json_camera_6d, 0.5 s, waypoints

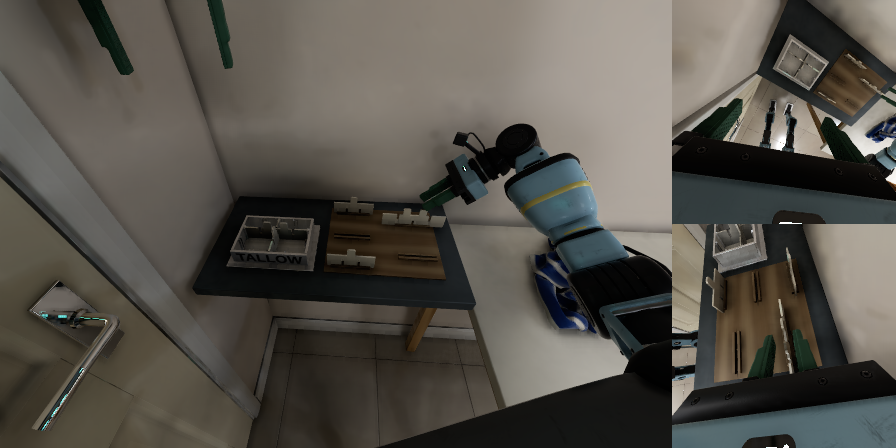R 221 -56 648, -71 48 52, 7 -69 72, 26. L -199 -205 334, 0 72 70, 97 -16 16, 110. Base. Camera 498, 0 -72 -70
{"right": {"position": [0.221, -0.056, 0.648], "rotation": [-0.701, -0.547, -0.458, 0.067, -0.689, 0.722], "gripper": 0.026}, "left": {"position": [-0.199, -0.205, 0.334], "rotation": [-0.226, -0.677, 0.700, 0.974, -0.158, 0.162], "gripper": 0.110}, "base": [0.000, 0.000, 0.000]}

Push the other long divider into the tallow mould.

{"right": {"position": [0.220, -0.044, 0.658], "rotation": [-0.689, -0.556, -0.466, 0.076, -0.694, 0.716], "gripper": 0.018}, "left": {"position": [-0.199, -0.205, 0.334], "rotation": [-0.226, -0.677, 0.700, 0.974, -0.158, 0.162], "gripper": 0.110}, "base": [0.000, 0.000, 0.000]}
